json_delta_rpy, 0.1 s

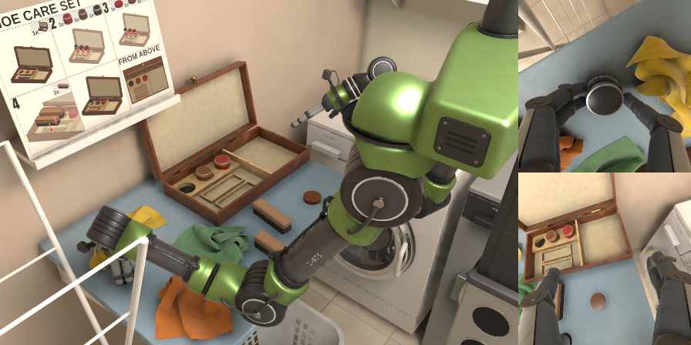R 528 -240 1102, 64 0 -77, -14 -98 -11, 126, tips 0 -75 146, 12 74 147, -12 74 147. L 635 386 909, 9 -6 -99, 84 -53 10, 49, tips 0 33 146, 12 -33 147, -12 -32 147. Base. Camera -179 808 1815, 53 -61 -59, -75 -66 -1

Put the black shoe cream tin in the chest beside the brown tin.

{"left": {"grip": 0.25, "thumb": {"thumb_x": 0.0, "thumb_y": -2.5, "thumb_z": -0.8}, "index": {"index_x": 0.0, "index_y": 3.4, "index_z": 0.1}, "middle": {"middle_x": 0.0, "middle_y": -2.3, "middle_z": -0.9}}}
